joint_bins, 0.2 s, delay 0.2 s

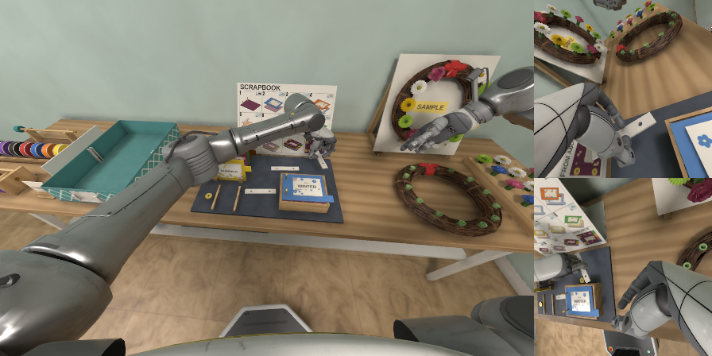R joints 40 86 -42 71 -49 89 -139, 536 -446 234, -38 85 -35, 57 -8 -82, 5, tips 16 36 135, 17 66 135, 7 47 80, -11 44 71. L joints 77 6 -61 68 75 -60 -10, 655 -242 94, 0 0 -100, -17 99 0, 6, tips 17 -35 122, 18 -66 125, 7 -49 67, -12 -46 60. Torso joints 672. Base. Head -3 48. Camera 135 -9 568, 67 -3 -75, -5 -100 0

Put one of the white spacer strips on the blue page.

128 128 128 128 128 128 128 10 128 128 128 128 128 128 128 128 128 128 128 128 117 151 132 168 139 119 125 0 128 128 128 129 129 127 128 128 128 128 128 128 128 128 128 128 128 128
